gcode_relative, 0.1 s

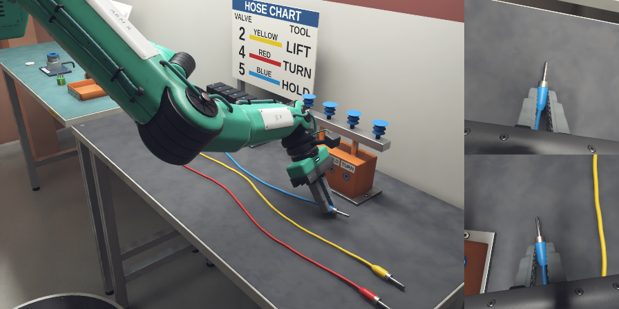R 580 -516 25, 13 -50 -85, -97 -26 0, 14. L 573 174 26, 0 52 -85, 100 -1 0, 13. Base. Camera -83 -1027 581, 54 70 -47, 79 -61 0

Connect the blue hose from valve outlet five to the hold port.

T1 G91 G1 X0.2 Y0.7 Z15.4 A0.0 B0.0 C2.9 S0.0
T2 G91 G1 X0.4 Y-2.8 Z15.1 A0.0 B0.0 C-3.4 S0.0
